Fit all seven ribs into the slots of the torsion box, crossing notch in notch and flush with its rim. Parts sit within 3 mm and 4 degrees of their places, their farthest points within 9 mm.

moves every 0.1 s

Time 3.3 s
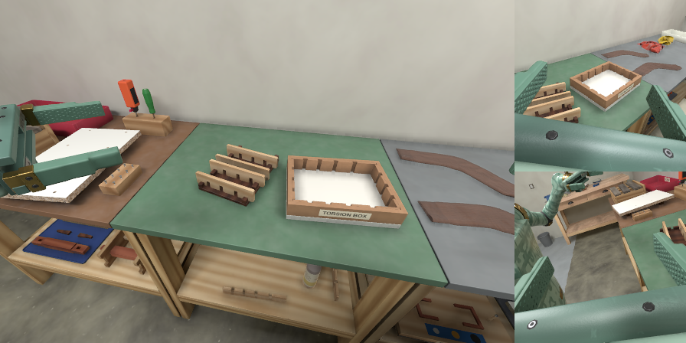C538 R580540287403508522523507597110e615599245 L455535313582507557556515418110e372571236 E497538

hold
B496501500
B485504500
R500499498 L500499498 B471507500
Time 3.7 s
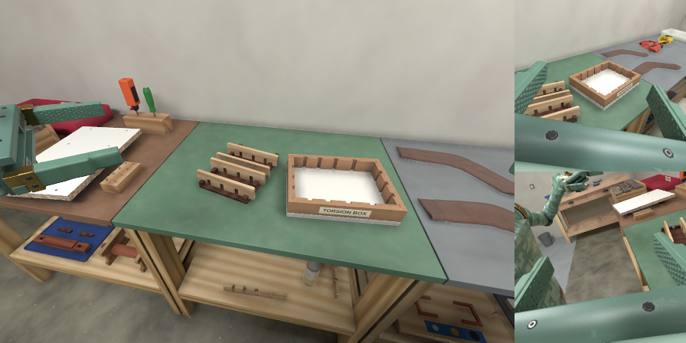C538 R580540287403508522522507597110e615599245 L455535313582508557556514418110e372571236 E497538

B458510500
B448512500
B442514500
B441515500
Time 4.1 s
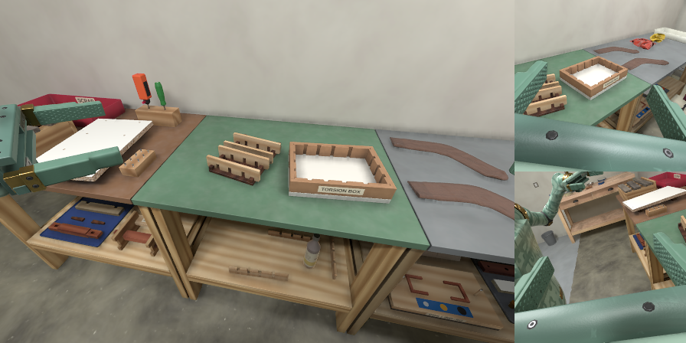C538 R580540287403508522522507597110e615599244 L455535314582508557556515418110e372571236 E497538

B445514500
B452512500
B462509500
B476505500
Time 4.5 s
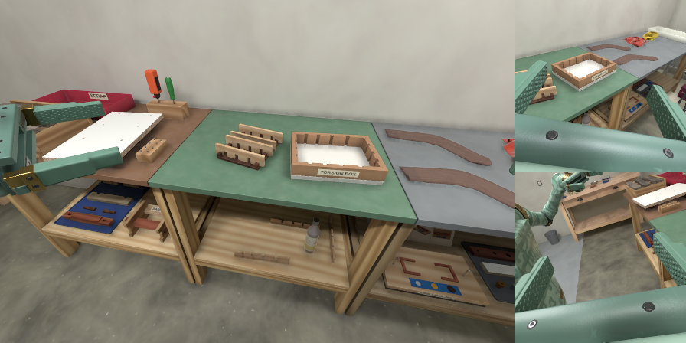C538 R580540287403508522523507597110e615599245 L455535314582507557556515418110e372571237 E497538

B490502500
hold
hold
hold
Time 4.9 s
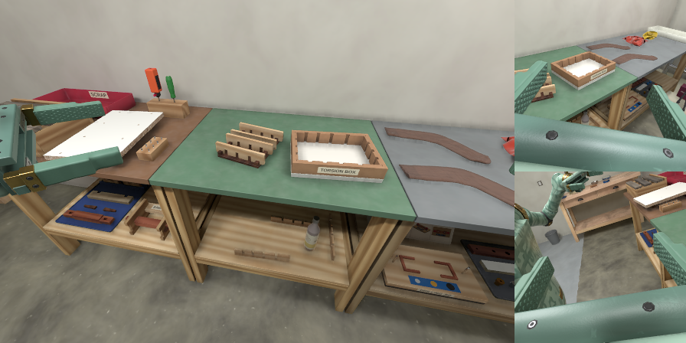C538 R580540287403508522523507597110e615599244 L455535313582508557556515418110e372571236 E497538

hold
hold
hold
R494498508500500499500 L499510499497501503490
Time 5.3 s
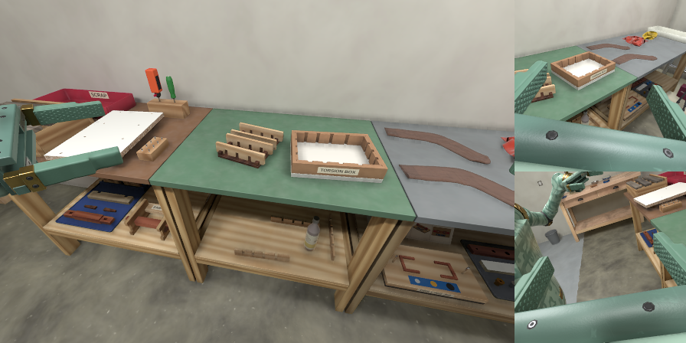C538 R580540287403508522523507597110e615599244 L455535314582507557556515418110e372571236 E497538

R487497517500501498500 L498523498493502506467
R477496529500502497500 L497541497488503511500
R470495540500503496500 L496555496485505515476
R464493547500503496500e495487535 L495565493484506518500
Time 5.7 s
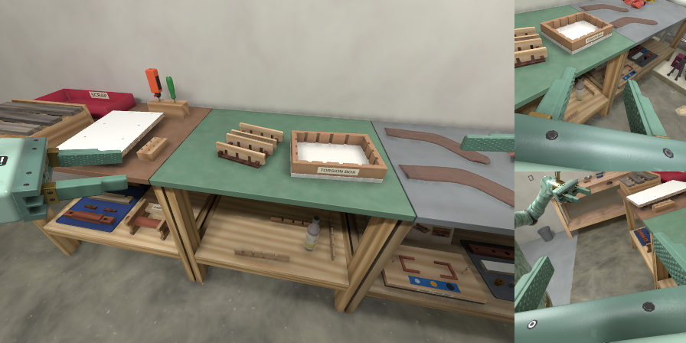C538 R570538301404513524525506597110e615596252 L454554312581532549549509413053e370567233 E497538

R461493551499504496500e491485539 L495571491483506519483
R460494553500504495500e489483540 L495573488484506519500
R460494553500504495500e486481539 L495572485486506518494
R461495553500504496500e483481538 L496570482490504515500
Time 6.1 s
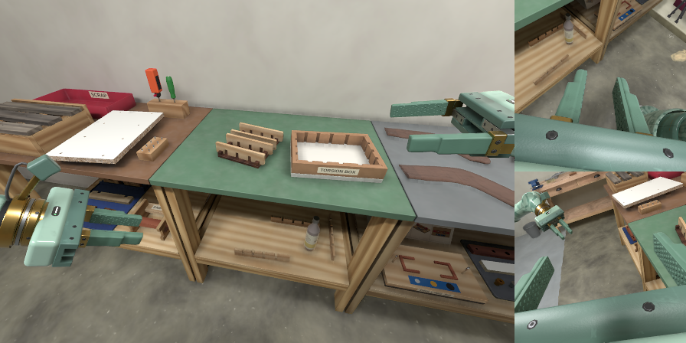C538 R553536323406520528530505595110e611589269 L452585307573561532540501408030e369564233 E497538

R460495553500504496500e479480537 L497568479493503513500
R460496553500504495500e476479537 L497566475495501510500
R461496552500504495500e473478535 L497563472497500507500
R463497549500504496500 L497561468498499505500
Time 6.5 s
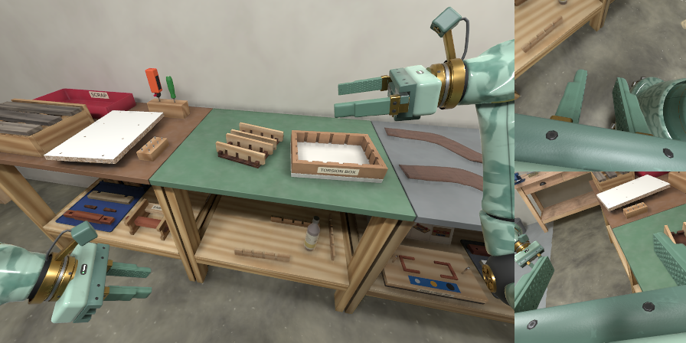C538 R539535342409525531533503594110e601579284 L451609297566570527538500408030e369566227 E497538

R466497544500504497500 L497559466498499504500
R475498533500504498500 L496559464499498503500
R484499522500503498500 L495557464499498502500
R492499511 L496552465499498502500
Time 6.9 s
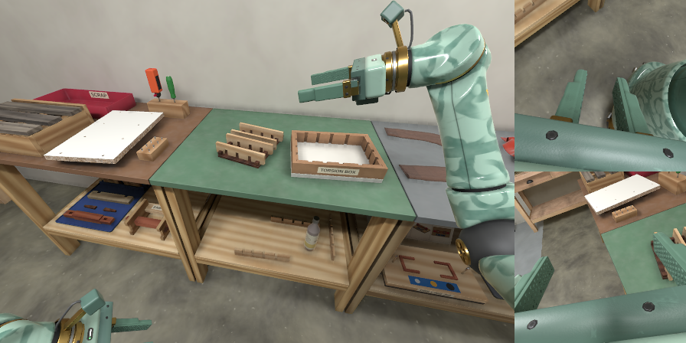C538 R528534357411529535537502593110e593572292 L450634283562573527540500408030e369567220 E497538

L496545469499498502500
L497533477
L498521485
L499510492500499500500
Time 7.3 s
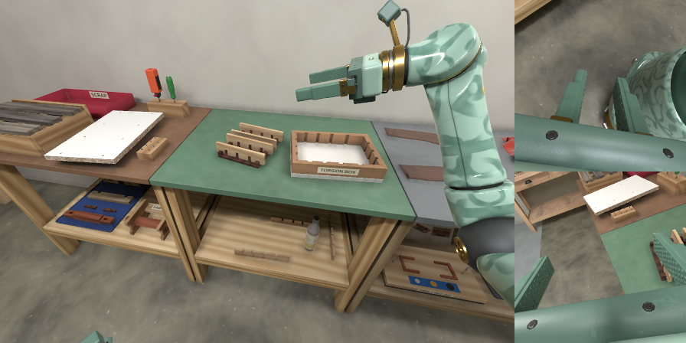C538 R527534358411529536538502593110e592572293 L449650272561574528542500409030e371571215 E497538

L500503497
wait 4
L500499500
hold
hold
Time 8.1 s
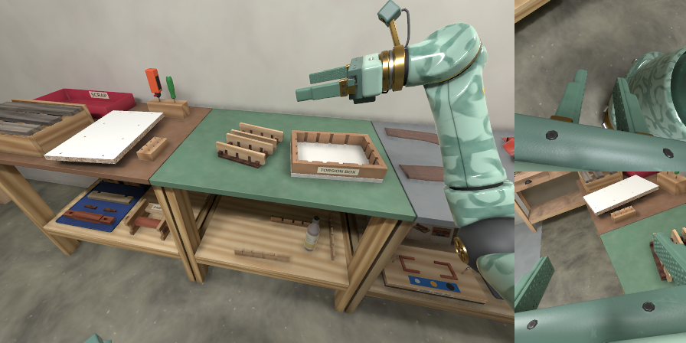C538 R527534358411529536538502593110e592572293 L449650272561574528542500409030e371571214 E497538

L500499500
B502499499
B504498496
B507497493
B510496490
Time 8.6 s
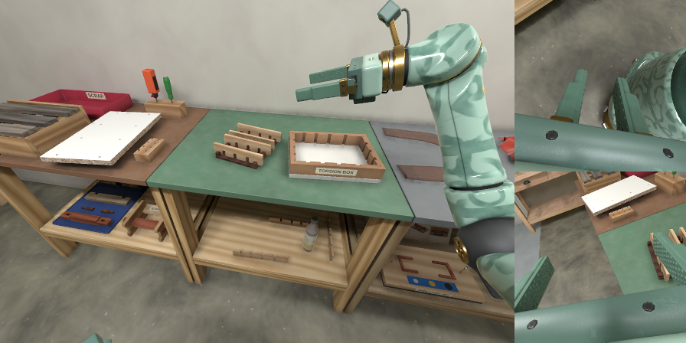C538 R527534358411529536538502593110e592572293 L449650272561574528542500409030e371571214 E497538

L500500500 B513495488
B516494485
B518493483
B521492481
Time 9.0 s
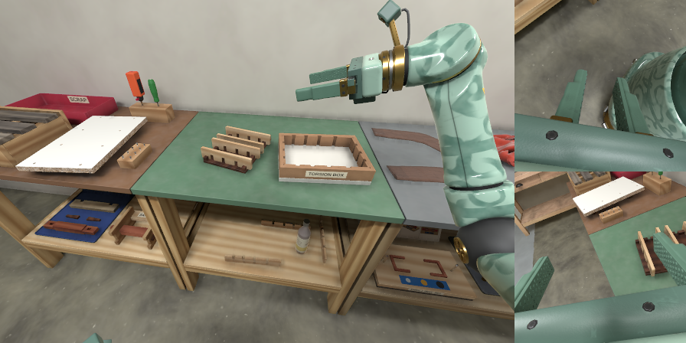C538 R527534358411529536538502593110e593572293 L449650272561574528542500409030e371571216 E497538

B523491479
B525490477
B526489475
B527489474
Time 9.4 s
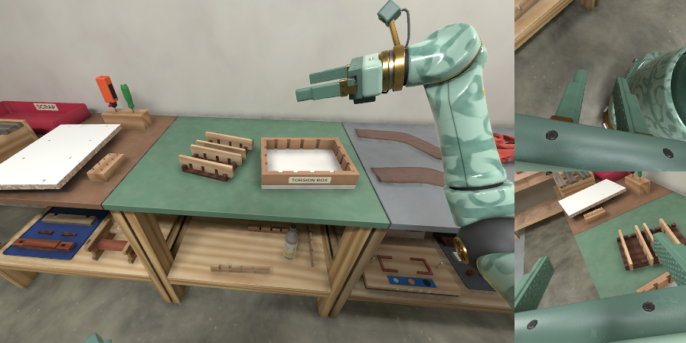C538 R527534358411529536538502593110e592572293 L449650272561574528542500409030e371571214 E497538

B529488473
B530488472
B530488471
B530488471
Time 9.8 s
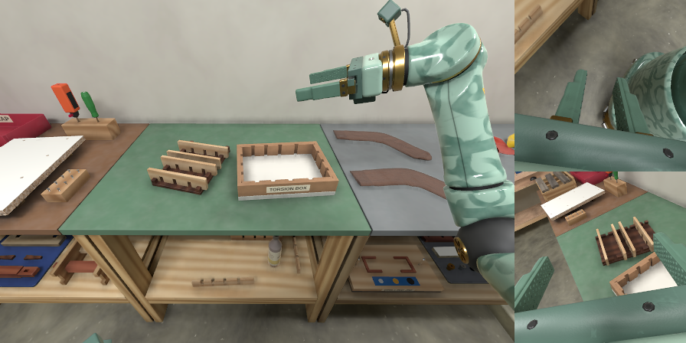C538 R527534358411529536538502593110e592572293 L449650272561574528542500409030e371571214 E497538

B530487472
B529488473
B528488473
B528489474
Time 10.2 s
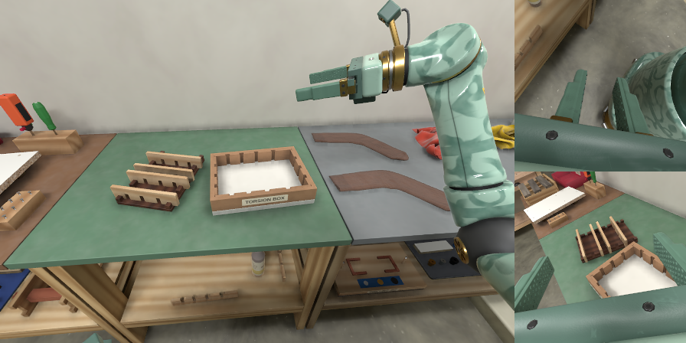C538 R527534358411529536538502593110e592572293 L449650272561574528542500409030e371571214 E497538

B527489475
B525490477
B522491479
B520492481
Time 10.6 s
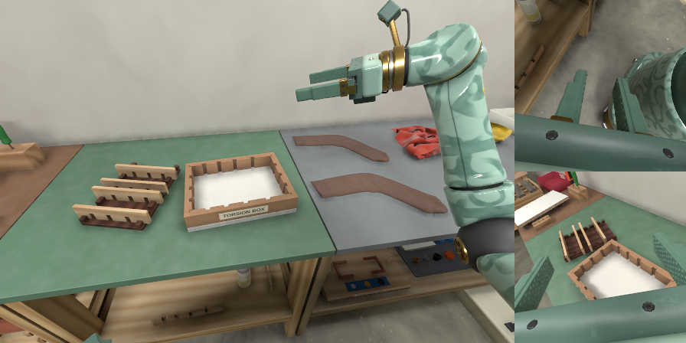C538 R527534358411529536538502593110e592572293 L448650272561574528542500409030e371571214 E497538

B518493483
B516494485
B513495487
B510496490
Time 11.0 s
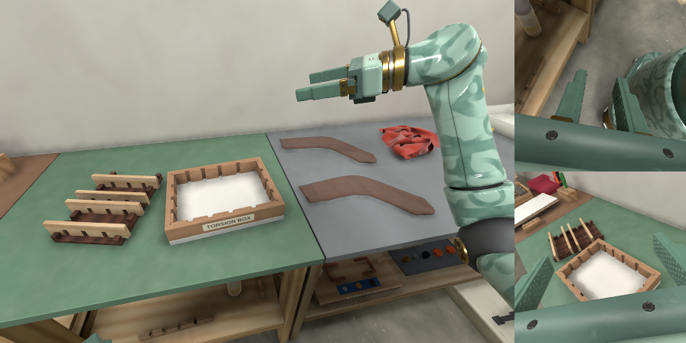C538 R527534358411529536538502593110e592572293 L449650272561574528542500409030e371571214 E497538

B507497493
B504498496
hold
hold
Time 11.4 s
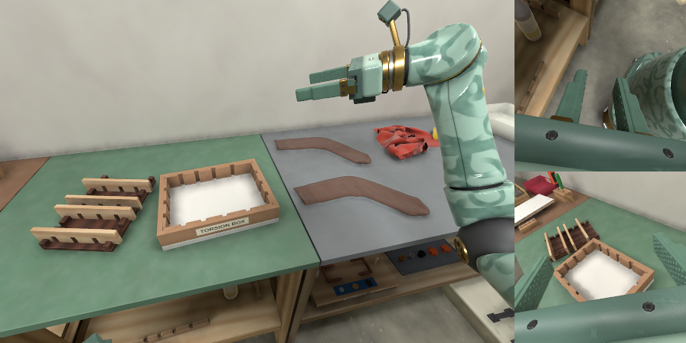C538 R527534358411529536538502593110e592572293 L448650272561574528542500409030e371571214 E497538

hold
hold
hold
R500500500 L500501500
R500504500e507501500 L500504499e500504500
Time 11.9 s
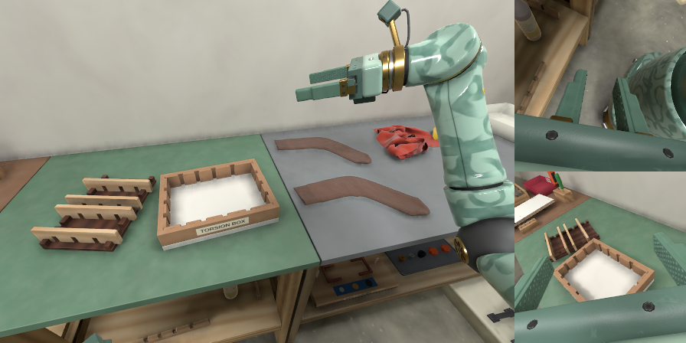C538 R527534358411529536538502593110e592572293 L449650272561574528542500409030e371571214 E497538

R500511500e513505500 L500510499e500509501
R501517501e515511501 L500516500e499515502
R501521502e514516502 L500520500499500500500e500519503
R500525501e514520502 L500525499e501523502
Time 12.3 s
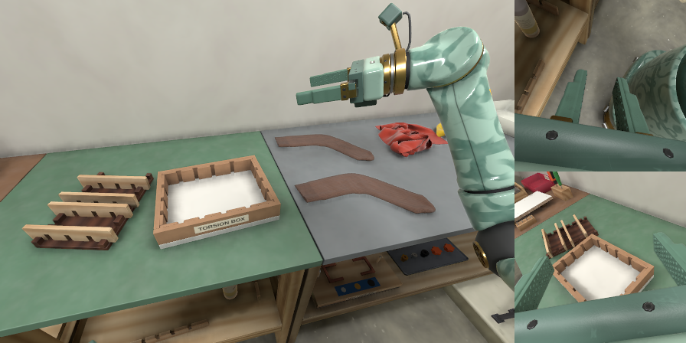C538 R527535356411529536538502593110e598570290 L449650269561574528542499409030e371571212 E497538

R500527500500500500500e513522501 L500527500e501524502
R500525500e510522502 L500525500e500522503
R500521500e508520504 L500522500e499519503
R500520500e508520504 L500521499e499518503
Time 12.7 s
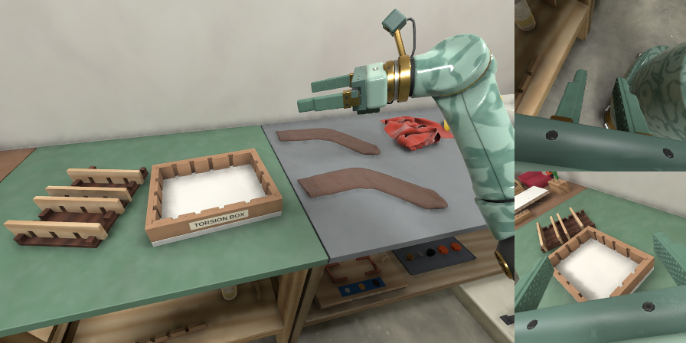C538 R527537352411530536538502592110e603570287 L449652264561575528542499409030e371571208 E497538

R500520500e507520505 L500520499e499518503
R500520499499500500500e507521505 L500520500e499518503
R501521499e507521505 L500521500e499519503
R500521500e507521504 L500522500e500519503
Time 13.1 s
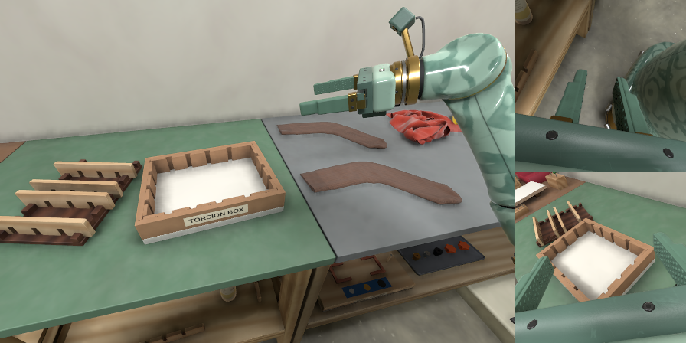C538 R527536347411530535538503592110e606569283 L449651259561575528542499409030e371569205 E497538

R500520500e507520504 L500520499e500518503
R500519499e507520504 L500519499e500518502
R500519499e507520505 L500520499e500518502
R500519499e507520505 L500520500e500518502
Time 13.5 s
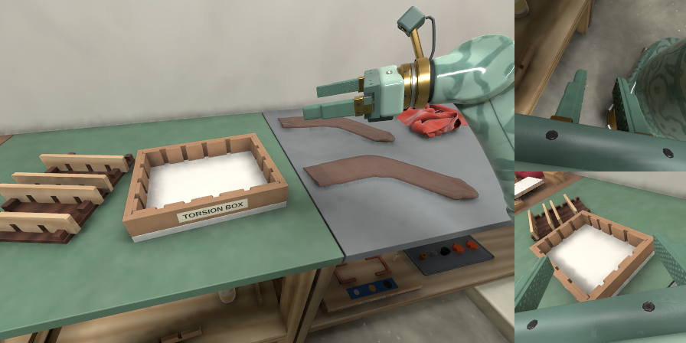C538 R528536342411530536538503592110e609568280 L449651254561575528542499409030e372568201 E497538

R500519499e507520505 L500520500e500519502
R500519499e507521505 L500521500e501520501
R500519499e507520505 L500521500e501520500
R500519498501500500500e508519504 L500519500e502519499
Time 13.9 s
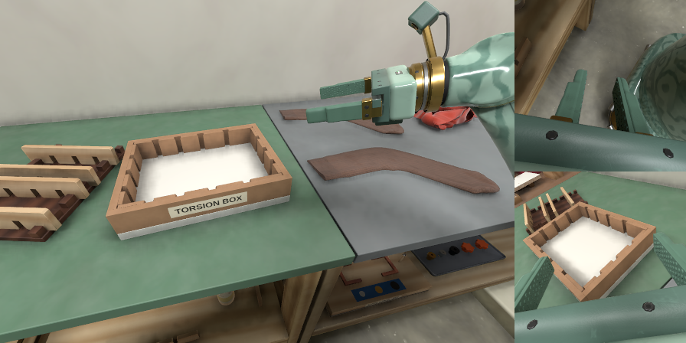C538 R528535337411530535538503592110e612568278 L449650249561575528542499409030e372567196 E497538

R500514497e508516505 L500516500e502517498
R500508497e506512506 L500511500501500500500e502513496
Re505504503 Le502508495
R500500498
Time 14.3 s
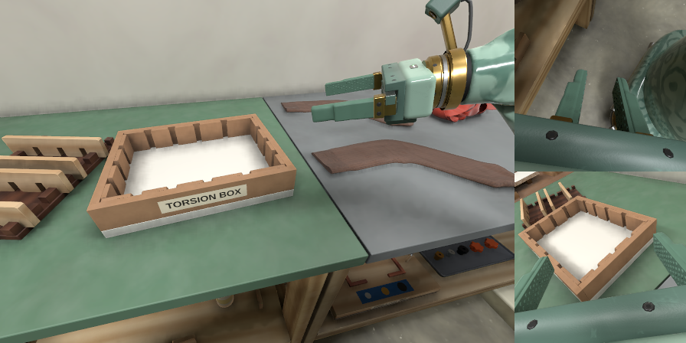C538 R528532331412530536538502592110e615564274 L450647244561574528542500409030e373564190 E497538

hold
hold
hold
L497503506
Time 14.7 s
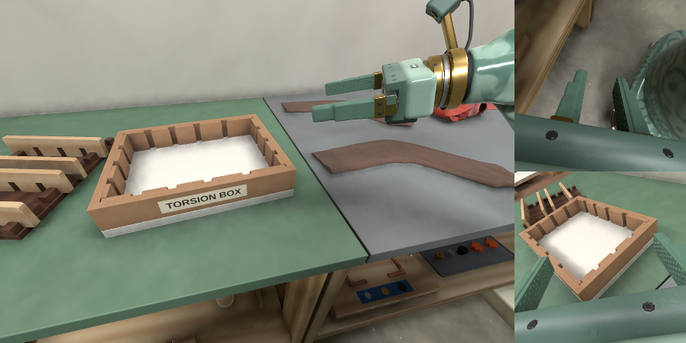C538 R528531331411530536538502592110e616564274 L450647245561574528542500409030e373564190 E497538

L493507515500502500500
R500500500 L488512526500503500500
L483517535500504501500
L479520543500504501500
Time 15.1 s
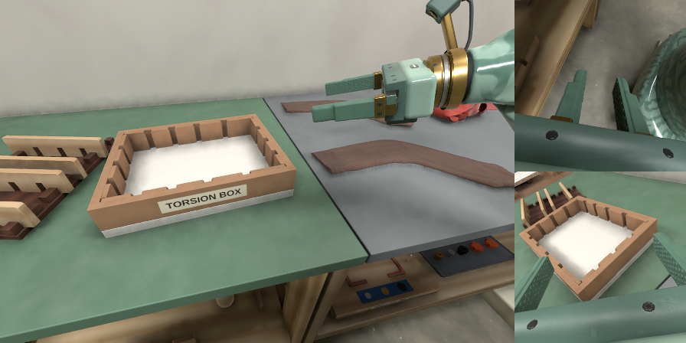C538 R528531331411530536538502592110e616564274 L446651252561574526540500408030e371567200 E497538

L478521548500505501500
L478521550500505501500
L479521549500505501500
L480521548500505501500
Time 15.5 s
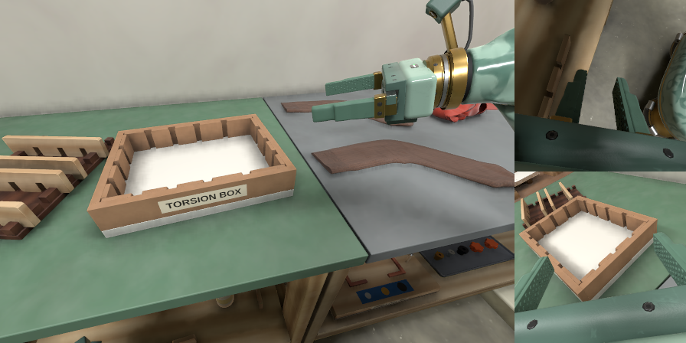C538 R528531331411530536538502592110e616564274 L437661272562575522533500406030e376580209 E497538

L481522544500505501500
L484525536500504502500
L488528527
L494525515500501501500
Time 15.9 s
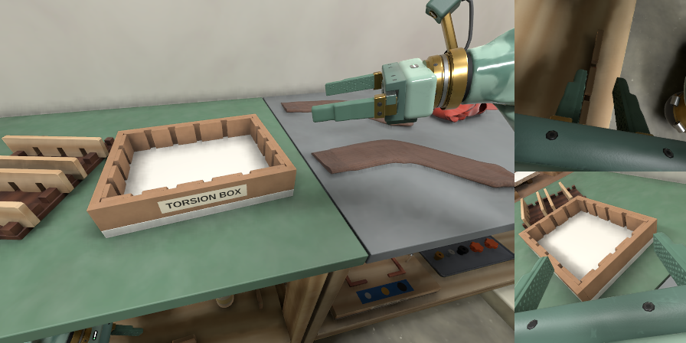C538 R528531331412530536538502592110e616564274 L429673290562576517527499404030e384591222 E497538

L497519506
L498511501
L499504500501500501500
hold
